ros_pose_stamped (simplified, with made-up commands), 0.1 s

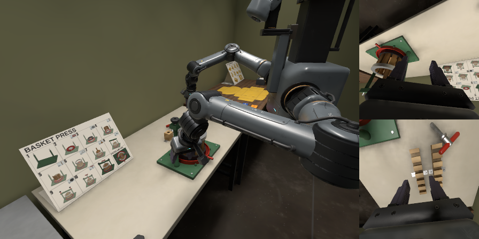R 541 -310 172, 0 1 -100, 94 -35 -1, 51. L 458 351 234, 28 -35 -89, 81 59 2, 58. Base. Camera 320 890 664, 23 -87 -44, -97 -24 -2
right_pose: {position: {x: 0.5413, y: -0.3104, z: 0.1719}, orientation: {x: -0.822, y: -0.570, z: 0.000, w: 0.004}}
right_gripper: {position: 0.0509}
left_pose: {position: {x: 0.4580, y: 0.3510, z: 0.2337}, orientation: {x: 0.442, y: 0.867, z: -0.094, w: 0.211}}
left_gripper: {position: 0.0577}
base: {forward: 0.0000, left: 0.0000, turn_left: 0.000}

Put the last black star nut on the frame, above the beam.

right_pose: {position: {x: 0.5413, y: -0.3100, z: 0.1717}, orientation: {x: -0.822, y: -0.569, z: 0.002, w: 0.002}}
left_pose: {position: {x: 0.4423, y: 0.3949, z: 0.2111}, orientation: {x: 0.450, y: 0.872, z: -0.079, w: 0.178}}
